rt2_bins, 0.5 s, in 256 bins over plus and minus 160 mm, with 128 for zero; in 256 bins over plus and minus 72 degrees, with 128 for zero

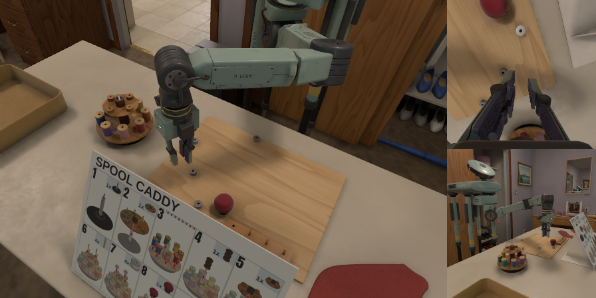R 779 -6 133, 0 -1 -100, 92 -39 1, 20. Base. Camera 1168 325 709, -60 -32 -73, -52 85 5

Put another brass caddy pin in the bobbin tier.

0 141 221 111 128 128 159 213 128 128 128
